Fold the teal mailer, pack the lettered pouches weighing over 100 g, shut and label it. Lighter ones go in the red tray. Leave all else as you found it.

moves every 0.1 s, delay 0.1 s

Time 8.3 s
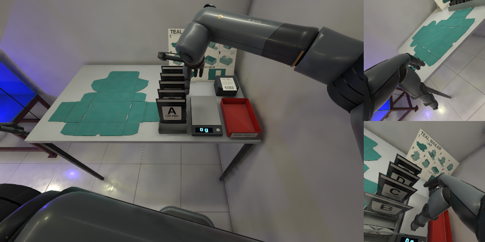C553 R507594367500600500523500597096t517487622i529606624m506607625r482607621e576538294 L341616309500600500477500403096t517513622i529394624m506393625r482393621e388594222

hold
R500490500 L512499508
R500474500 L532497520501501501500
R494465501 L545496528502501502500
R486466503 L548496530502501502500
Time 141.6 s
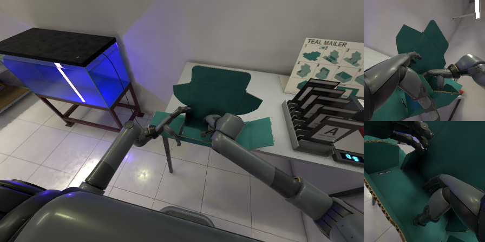C553 R531646342500600502487498599082t515497623i528595625m506595624r483595621e595608251 L502630338596513474471543415096t516534609i532373609m506371608r480373607e419622250

L501501506493500501500i500502501r500504503
L500501507494500501500t501497502i500502502m500502502
L500502507495500501500t501497502r500502502
Lr500502502
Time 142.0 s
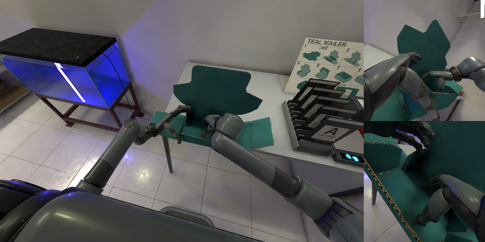C553 R531646342500600502487498599081t515497623i528595625m506595624r483595621e595608251 L502629340596513473471539413096t516532610i531375610m506373610r480377610e417622252

Li500501501m500501502r500503502
Lm500501502
Lr500503502
hold
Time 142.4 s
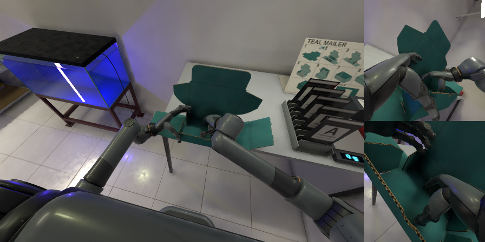C553 R531646342500600502487498599081t515497623i528595625m506595624r483595621e595608251 L502629340596513473470539413096t516531611i531376611m506374612r481379612e417622252

hold
Lt501500500
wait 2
L501506503
hold
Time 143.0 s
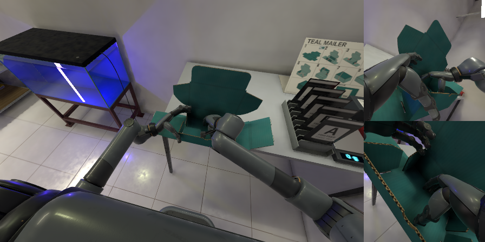C553 R531646342500600502487498599081t515497623i528595625m506595624r483595621e595608251 L502629340596513473470539413096t517531610i531376612m506374613r481380613e417622252

L500506503
hold
L500507503
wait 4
L501504504496499501500t499500499i500499499m500500499r500501500
L501503505496498501500t499502498i500497498m500498498r500497497
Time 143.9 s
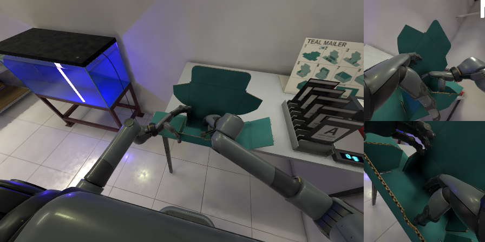C553 R531646342500600502487498599081t515497623i528595625m506595624r483595621e595608251 L502629340596513473470539413096t517531610i531376612m506374613r481379613e417622252

L500502506496498500500t500504497i501495496m500496496r499493494
L501502506496498500500t500504497m500496496r499494495
L501502507t500504497i500497497r499494495
L501503507497498501500r499494495
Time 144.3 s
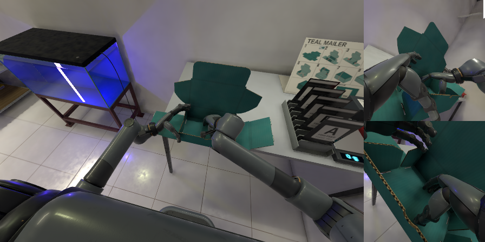C553 R531646342500600502487498599081t515497623i528595625m506595624r483595621e595608251 L503628341596512476473538412096t517535607i532372608m506371609r480374608e417622252

Lm500499500
Lt501501500r500497497
Lr500500499
Lr500501500
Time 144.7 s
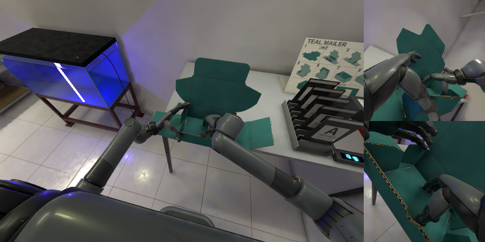C553 R531646342500600502487498599081t515497623i528595625m506595624r483595621e595608251 L503628342596513477474538411096t517537606i532371607m506369608r479367602e417622252

Lt500501499r500502502
hold
Lr500503503
L500504502t499500499
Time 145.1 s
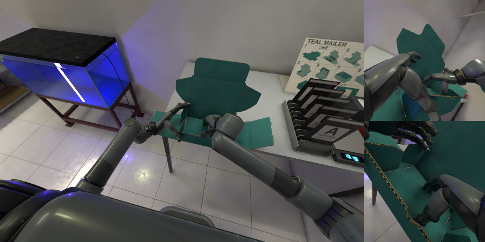C553 R531646342500600502487498599081t515497623i528595625m506595624r483595621e595608251 L503628342596513477474538411096t517537607i532370607m506369608r479367602e417622252

L500505502r500504503
L500506502
Lr500504503
L501507502
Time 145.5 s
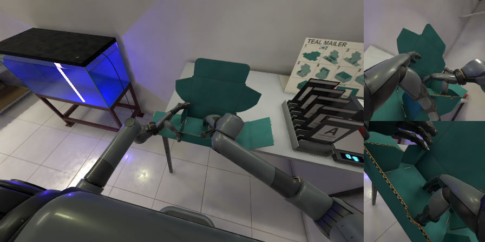C553 R531646342500600502487498599081t515497623i528595625m506595624r483595621e595608251 L503628342596513477474538411096t517537606i532370607m506369608r479369603e417622252

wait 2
L500506503
hold
Lr500503502
hold
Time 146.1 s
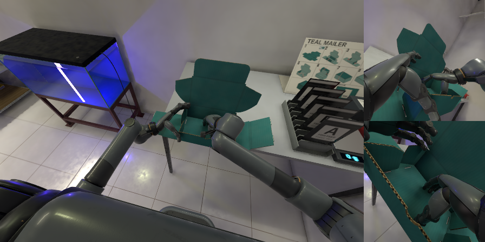C553 R531646342500600502487498599081t515497623i528595625m506595624r483595621e595608251 L503628342597513477474539412096t517537606i532370607m506369608r480370604e418622252

hold
L501506502t499501499
L501507501496501500500
L501507500r500502502
L501506500496501500500
hold
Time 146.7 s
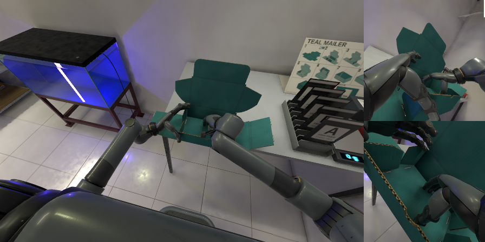C553 R531646342500600502487498599081t515497623i528595625m506595624r483595621e595608251 L503629342596513477473539412096t517537606i532370607m506369608r480370604e418622252

L501507502t499500500
L501507502
hold
hold
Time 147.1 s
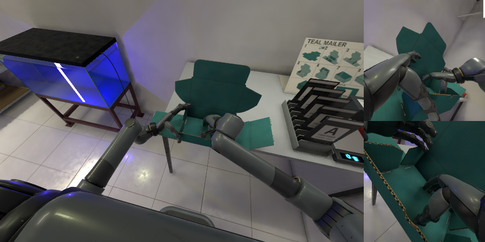C553 R531646342500600502487498599081t515497623i528595625m506595624r483595621e595608251 L503629341596513476473539412096t516537606i532370607m506369608r480370605e418622252

hold
R501485500
R501467498
R500454499t501500500 Lt500499500
R501455497 Lr500503502
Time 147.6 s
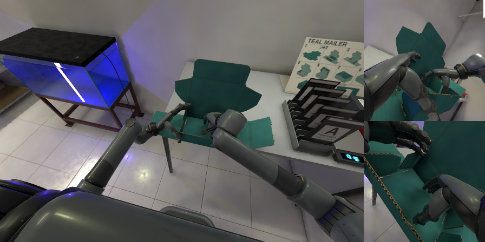C553 R531639341500600502487498599080t517499624i528595625m506595624r483595621e596606251 L503629341596513476473539412096t516537606i532370607m506369608r480370605e418622251

R506463497499498505500
R513476494496496510500
R529485488495494513500 Lt500501499
R543489483494494515500
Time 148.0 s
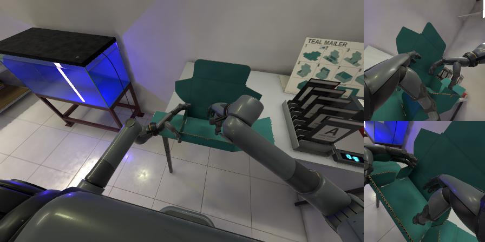C553 R534623338492600500485498599080t517499624i528595625m506595624r483595621e600603251 L503629341596513476473539412096t517536607i532370607m506369608r480370605e418622251

R550492479494494515500 Lt500501499r500502501
R551494478495494515500
R550495476495494515500
R548496475494494515500
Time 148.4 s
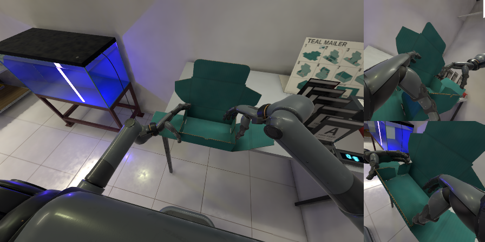C553 R549619330475596493476501597080t517499624i528595625m506595624r483595621e611597232 L503629341596513476473539412096t517537606i532370607m506369608r480370605e418622252

R539498476494493516500 Lt501500499
R527500477496493516500
R511506474502494514500
R497512470510495513500 Lt500501499
